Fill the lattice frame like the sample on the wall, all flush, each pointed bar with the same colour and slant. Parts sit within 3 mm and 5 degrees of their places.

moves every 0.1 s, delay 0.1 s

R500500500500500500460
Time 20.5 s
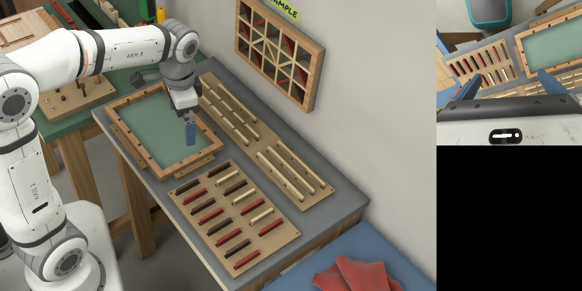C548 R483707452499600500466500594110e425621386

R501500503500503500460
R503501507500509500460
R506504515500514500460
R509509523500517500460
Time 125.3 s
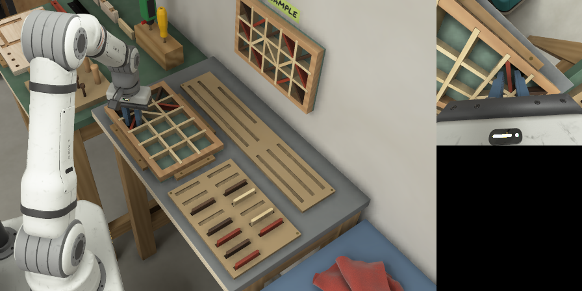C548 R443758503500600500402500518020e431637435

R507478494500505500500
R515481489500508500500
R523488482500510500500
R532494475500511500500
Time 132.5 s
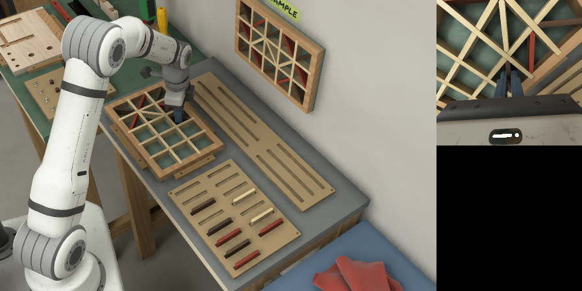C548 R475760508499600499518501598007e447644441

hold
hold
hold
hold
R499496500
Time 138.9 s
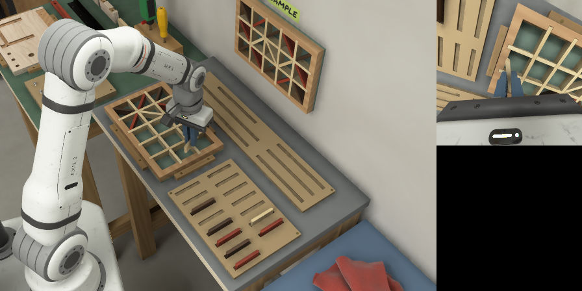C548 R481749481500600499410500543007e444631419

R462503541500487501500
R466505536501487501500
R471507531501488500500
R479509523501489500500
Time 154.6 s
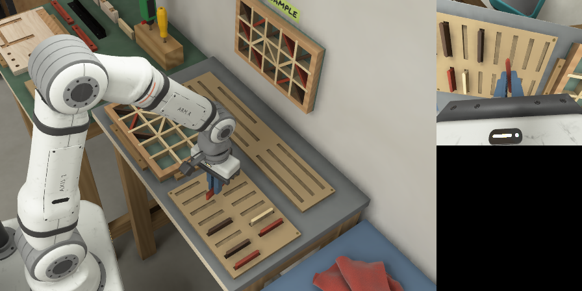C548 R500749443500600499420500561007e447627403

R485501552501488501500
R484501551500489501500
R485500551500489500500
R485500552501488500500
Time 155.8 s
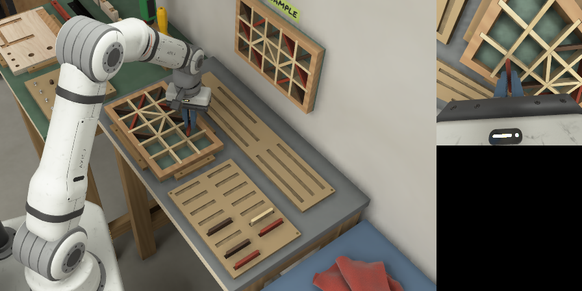C548 R483753496500600499402500518007e448639432

hold
hold
hold
R500504499
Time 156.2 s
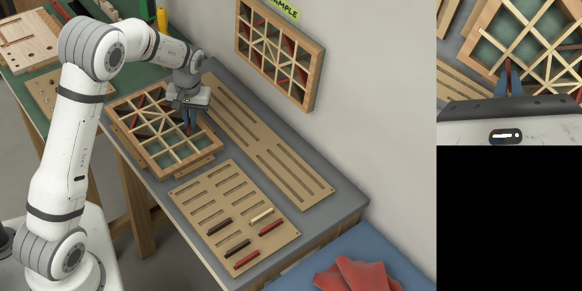C548 R483753496500600499402500518007e449639432

R499508499
R500511499
R500511500
R500511500
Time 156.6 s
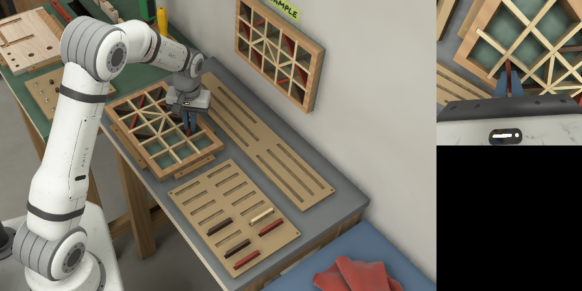C548 R483757496500600499402500518007e449640433

R499509500
R500505500
R500501500501500500500
hold
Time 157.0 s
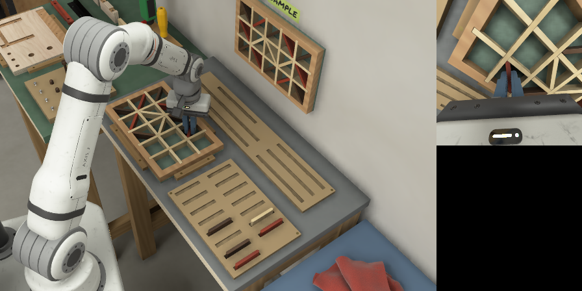C548 R483760496500600499402500518007e450641434

hold
R500501500500500500513
hold
hold
hold
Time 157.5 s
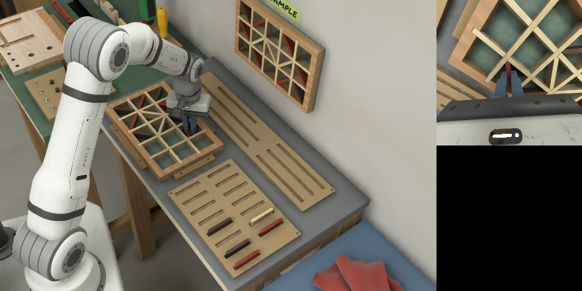C548 R483760496500600500402500518011e450641434

hold
hold
R500498500
R500492500
R501484499
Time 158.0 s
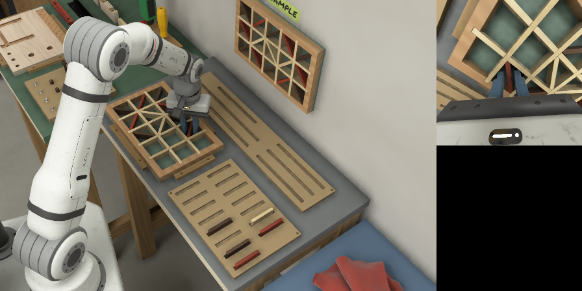C548 R483759496500600500402500518020e450641434

R504479494500504500500
R508479488500507500500
R514485478500510500500
R520491469500512500500
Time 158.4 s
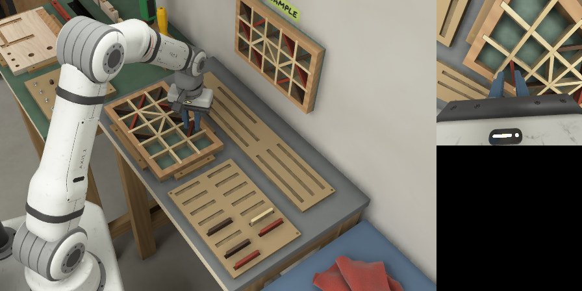C548 R486751493500600500403500524020e449638429

R526497459500513501500
R530499454500513500500
R532500451499513500500
R532500451499513500500
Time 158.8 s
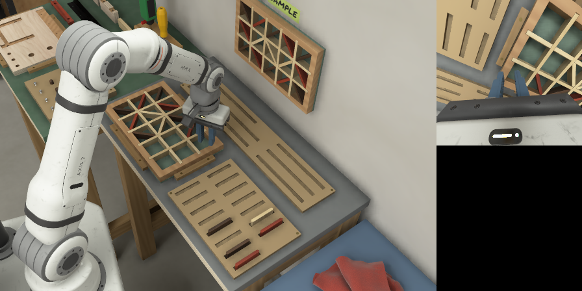C548 R499750473499600500410499544020e452633418

R532500451499513500500
R531499451500513500500
R531500451500513500500
R532500451499513499500
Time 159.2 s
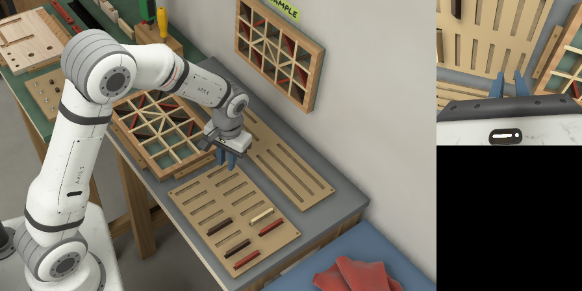C548 R512750453499600501420498560020e457632409

R532501451499513499500
R531503452499513500500
R528505457499513500500
R524508463499512500500
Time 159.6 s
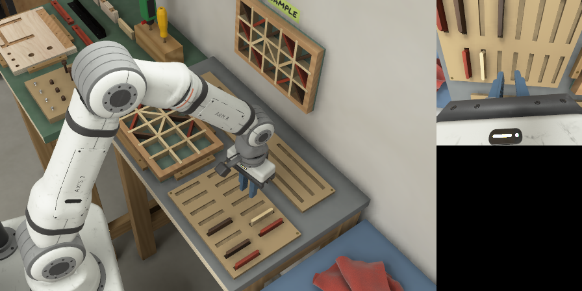C548 R524751436499600500431499572020e461632403

R517509474500511499500
R511509483500509499500
R505505492500505500500
R502502497499502500500
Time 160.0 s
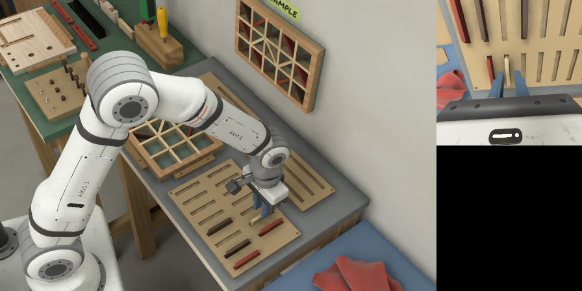C548 R530755426499600500442499582020e467634400

hold
hold
R500507501
R500514501
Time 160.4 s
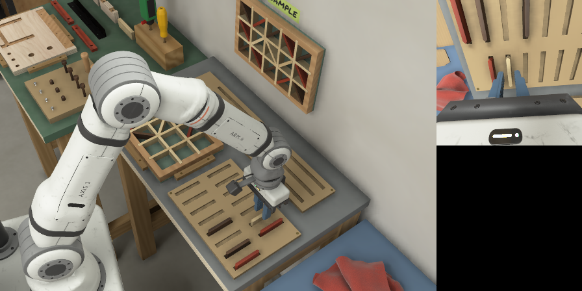C548 R531756425499600500443500582020e468634400

R500514500
R500508500
hold
hold
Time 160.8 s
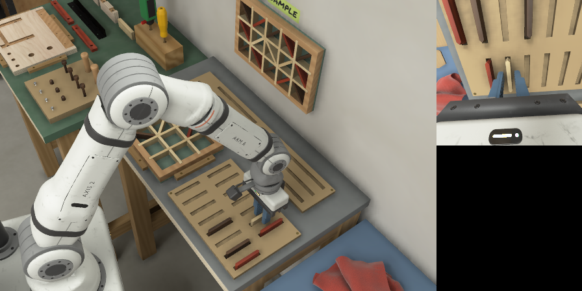C548 R531760426499600499443500582020e470636401

R500500500500500500480
hold
hold
hold
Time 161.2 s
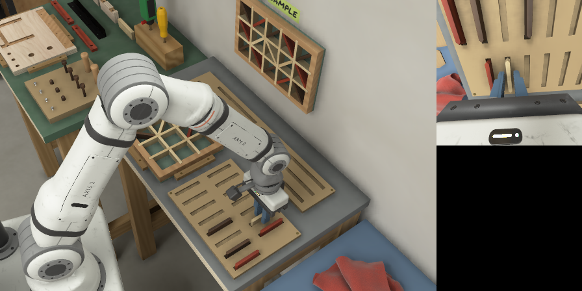C548 R531760426499600499443500582008e470636401

hold
hold
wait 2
R500493500
R499485501
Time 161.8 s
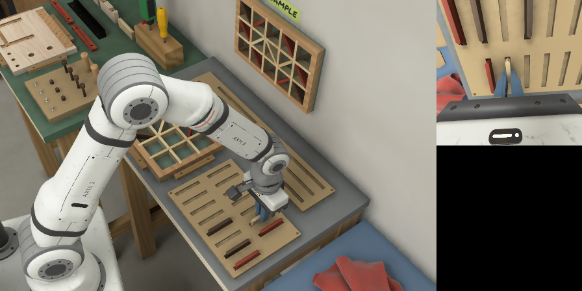C548 R531759426499600499443500582007e470636401

R495477505500504499500
R490475510500507500500
R482480519500510500500
R475488528500512500500
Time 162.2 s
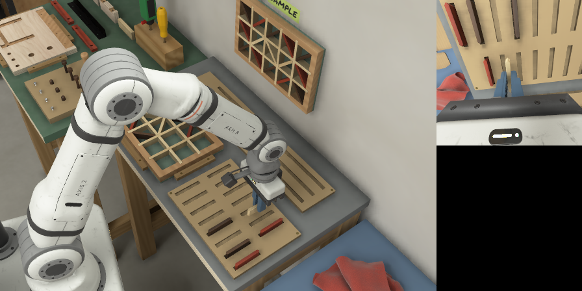C548 R527750430499600499450500587007e462632400

R467495536500513500500
R462499540501513500500
R461500543501513500500
R460500543501513501500
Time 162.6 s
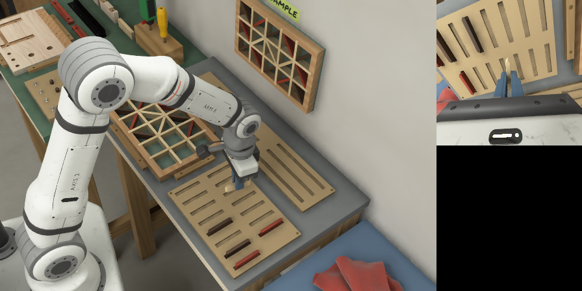C548 R514749443500600499465501594007e456630404

R460500544500513501500
R460500543500513501500
R459500543501513500500
R460500543501513500500
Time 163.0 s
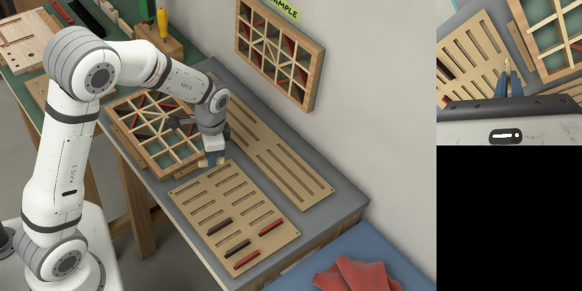C548 R497749461500600499483501599007e450629410

R460501543501513501500
R461503543500513501500
R465506539500513500500
R470508533501512500500
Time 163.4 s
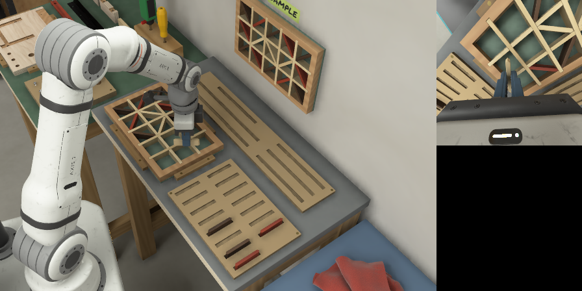C548 R478750481500600499505501600007e443631420

R478509524501511501500
R486509516501509501500
R493506508500506500500
hold
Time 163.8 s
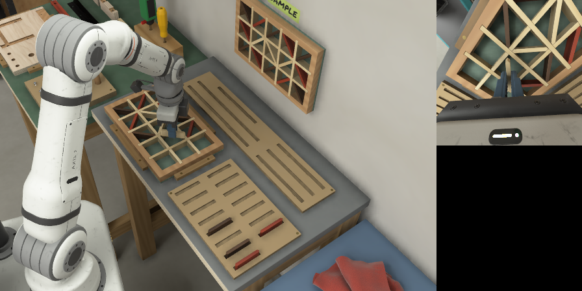C548 R472754488499600499517501598007e442633425

hold
hold
hold
R500503500
R500507500
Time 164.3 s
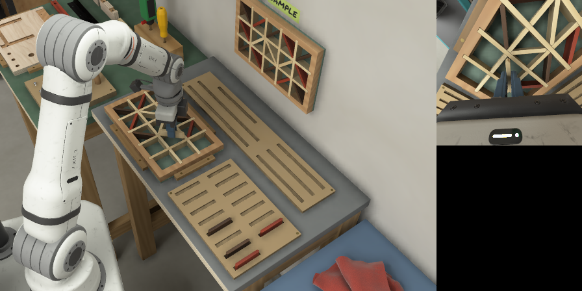C548 R472754488499600499518501598007e442634425

R500511500501500500500
R500512500
R500511499
R500509500
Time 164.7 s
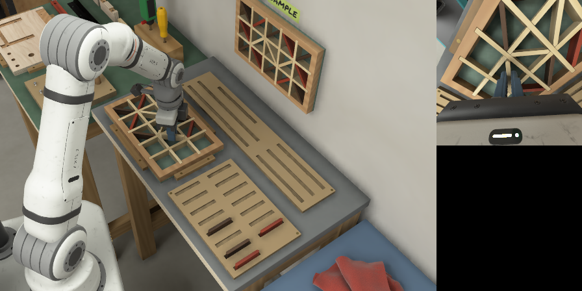C548 R472757488499600500518500598007e443635427

R500505500
hold
hold
R500501500500500500513
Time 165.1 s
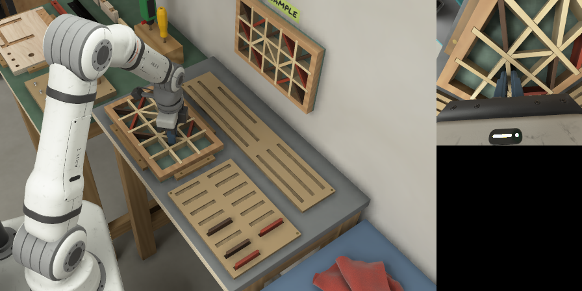C548 R472760488499600500518500598007e444635428

hold
hold
hold
hold
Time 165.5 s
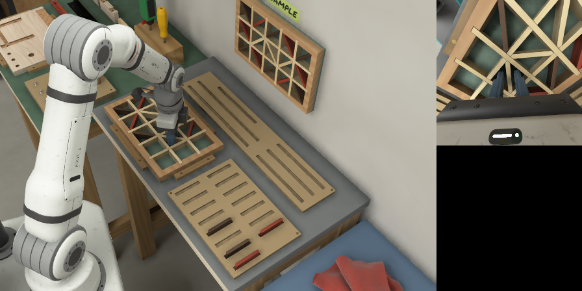C548 R472760488499600500518500598020e444636429

hold
R500495500
R500487500
R502481497500498500500
R506478492500495500500
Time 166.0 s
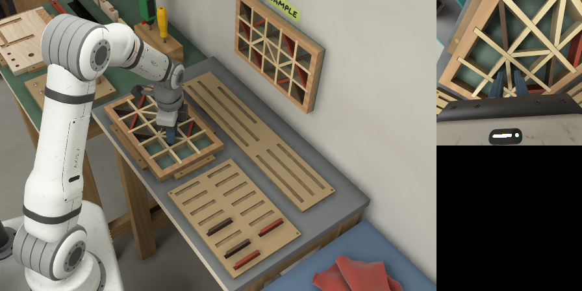C548 R472756488499600500517500599020e443634426

R514481485500492500500
R521487477500490500500
R528494469499489500500
R534498462499488500500
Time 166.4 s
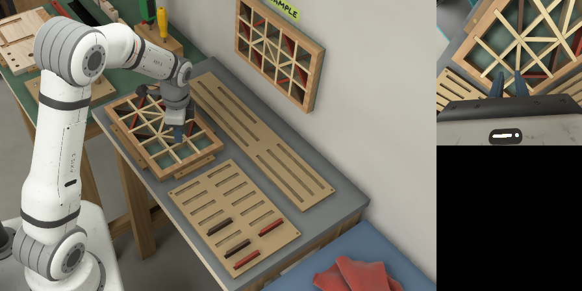C548 R478750481499600500506500600020e443631420

R537500459500488500500
R538500457500489500500
R538500458499489499500
R538500458499488499500
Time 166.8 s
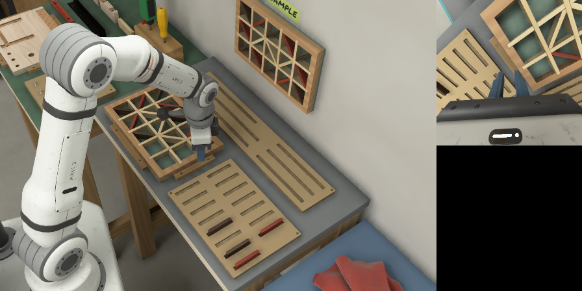C548 R496750462499600500487500599020e449630411

R538500458500488500500
R538500457500489500500
R538500458499489499500
R538500458499488499500
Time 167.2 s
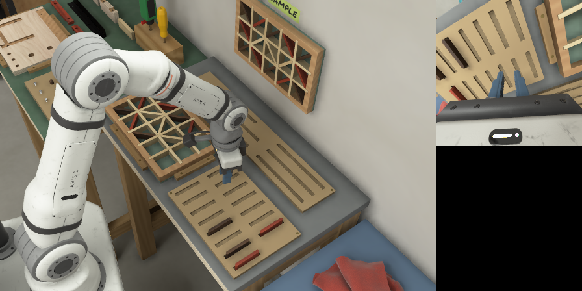C548 R510750446499600501473499596020e454630406

R538501458499488500500
R539502458500489500500
R536504461500489500500
R532507465499488499500
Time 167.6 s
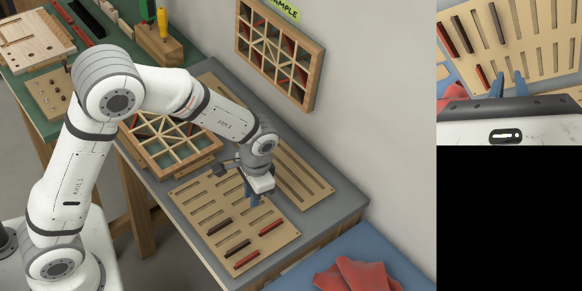C548 R528751427498600501455499589020e463632399

R525509472499489499500
R517510481499491499500
R510508490500494500500
R504504496500497500500
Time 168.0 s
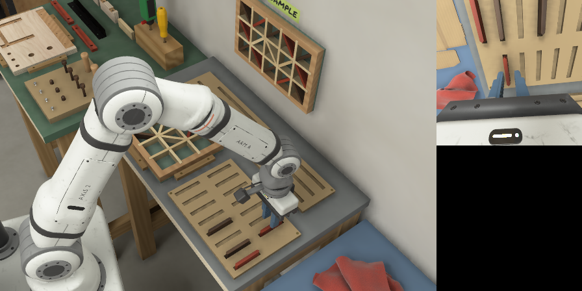C548 R536755418499600500444499583020e470635397

hold
hold
hold
hold
R500508500
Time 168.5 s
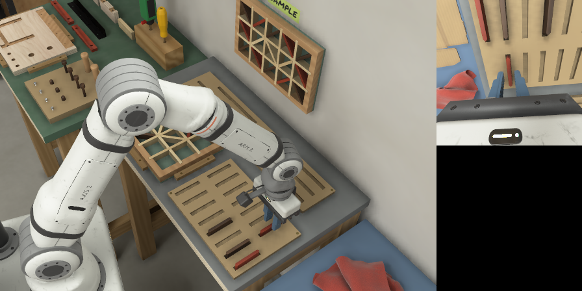C548 R536755418499600500443499582020e470635397

R499515500500499500500
R500515501
R500508501
R500502500
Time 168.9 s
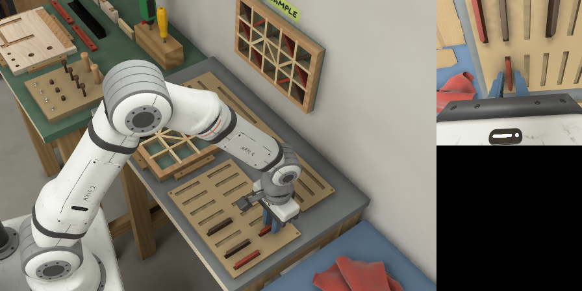C548 R536760418499600500442499582020e473637398

hold
R500500500500500500480
hold
hold
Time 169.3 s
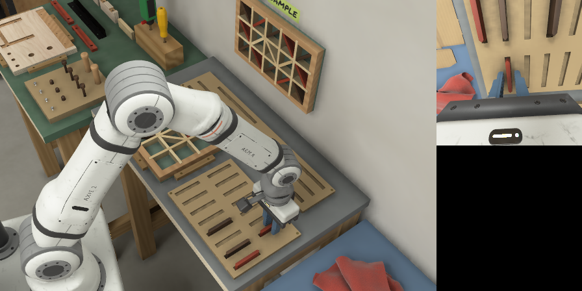C548 R536760418499600500442499582014e473637398

hold
hold
hold
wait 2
R500492500
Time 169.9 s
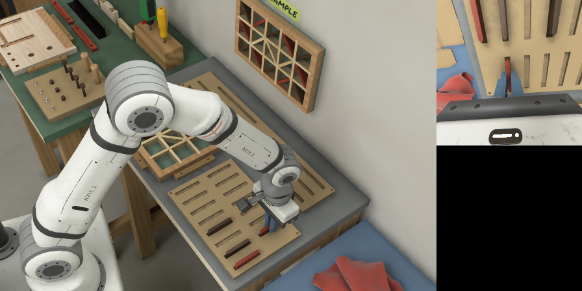C548 R536760418499600500442499582007e473637398

R499484500500501500500
R495477504500504500500
R489475509500506500500
R480480517500509500500
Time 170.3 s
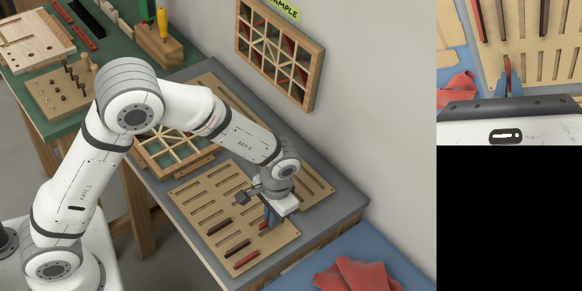C548 R534752420499600500446500584007e467633397

R471488524500511500500
R462495530500511500500
R457498535500511500500
R455499537500512500500
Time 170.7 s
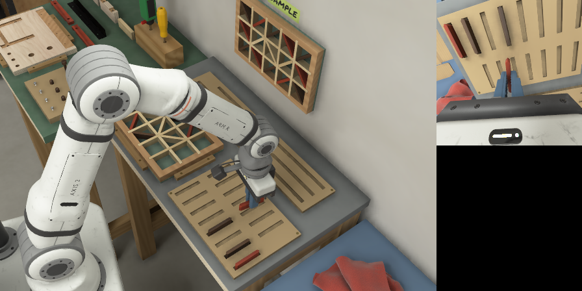C548 R522749430500600500458500591007e460630399

R455500537501512501500
R455500537501511501500
R455500537501511500500
R454500538500512500500
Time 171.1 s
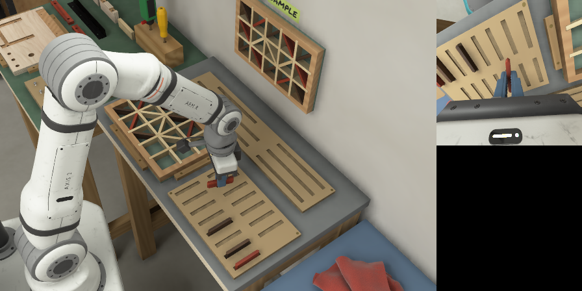C548 R500749447500600500476500597007e448627403

R454500538500512501500
R455500537501511501500
R455500537501511501500
R455501538501512500500
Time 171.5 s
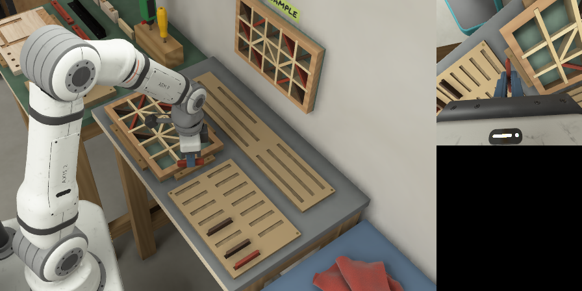C548 R481749462500600500493500600007e441627408

R456503538500512500500
R460506534500511501500
R466508528501511501500
R475510521501510501500
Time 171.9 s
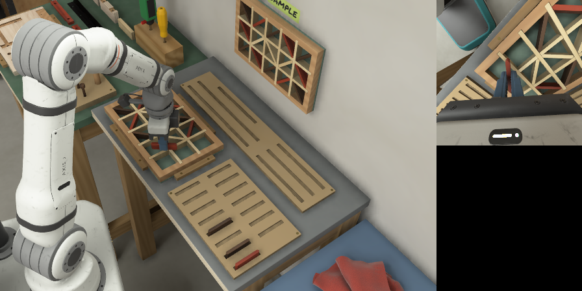C548 R466750474500600499507501600007e437627413

R484509514501508500500
R493506507500505500500
R498502502
hold
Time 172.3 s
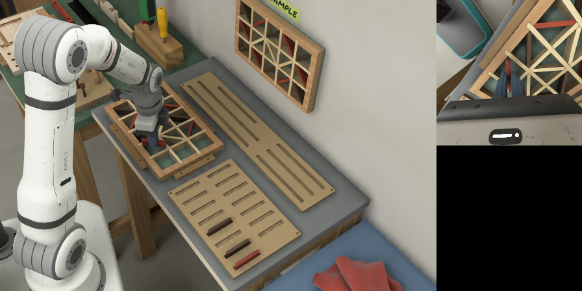C548 R460753479500600500518501598007e436629419

R500500500
hold
R500504500
R500508500
R500511500
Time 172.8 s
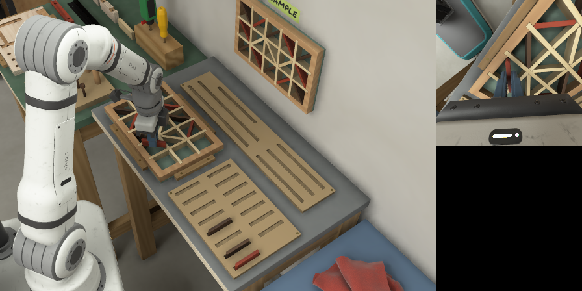C548 R460755479500600500517501598007e436629419

R500512500
R500511499
R500509500
hold
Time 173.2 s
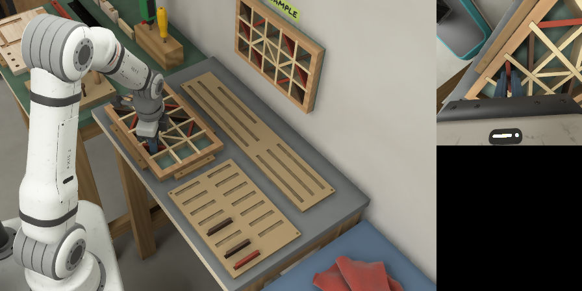C548 R460759479500600500517501598007e437631422

hold
hold
R500501500500500500513
hold
hold
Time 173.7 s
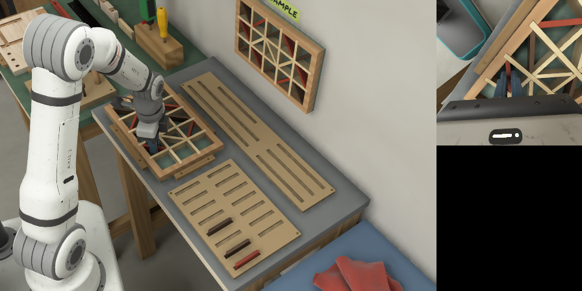C548 R460760479500600500517501598012e438631423

hold
hold
hold
R500495500
R500487500
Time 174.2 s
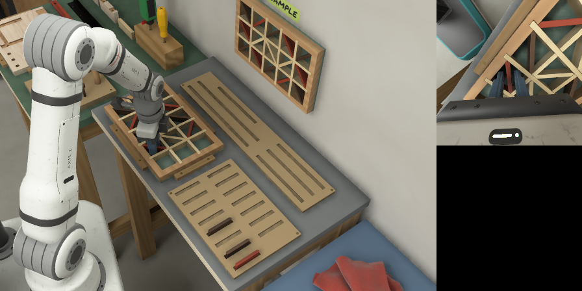C548 R460760479500600499517501598020e438631423

R502481497500498500500
R505479492500495500500
R511483485500491500500
R517489477500489500500
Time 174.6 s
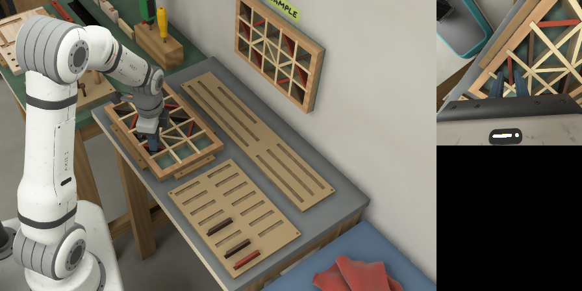C548 R461753477500600500513500599020e436628416

R522495469500487500500
R527498462500487500500
R529499458500487500500
R531500458500487500500
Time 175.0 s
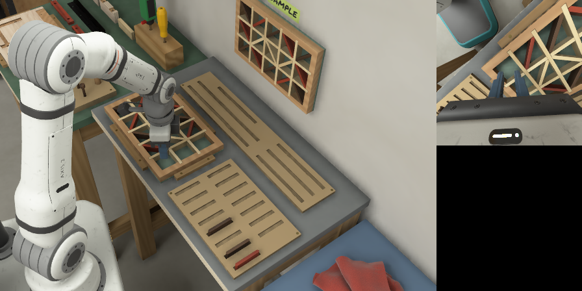C548 R470751466499600500497500600020e437626409

R531500458499487500500
R531500457499487500500
R530500457499487499500
R530500458500488499500
